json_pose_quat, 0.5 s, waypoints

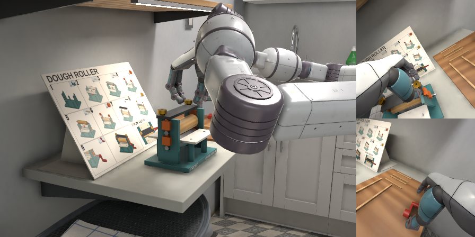R 788 -233 934, -9 36 -93, 96 29 2, 64, tips 21 1 153, 21 115 155, 9 54 93. L 713 179 1042, -1 -1 -100, -100 -6 1, 28, tips 22 -34 153, 33 -82 154, 9 -82 154. Base. Camera 231 1228 1249, 43 -87 -23, -90 -44 0
{"right": {"position": [0.788, -0.233, 0.934], "rotation": [0.145, -0.583, -0.790, -0.122], "gripper": 0.064, "thumb": [0.021, 0.001, 0.153], "index": [0.021, 0.115, 0.155], "middle": [0.009, 0.054, 0.093]}, "left": {"position": [0.713, 0.179, 1.042], "rotation": [0.007, 0.728, -0.686, -0.001], "gripper": 0.028, "thumb": [0.022, -0.034, 0.153], "index": [0.033, -0.082, 0.154], "middle": [0.009, -0.082, 0.154]}, "base": [0.000, 0.000, 0.000]}

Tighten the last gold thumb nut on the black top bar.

{"right": {"thumb": [0.021, 0.000, 0.153], "index": [0.021, 0.116, 0.155]}, "left": {"position": [0.713, 0.178, 1.043], "rotation": [0.005, 0.784, -0.620, -0.001], "thumb": [0.021, -0.034, 0.153]}}
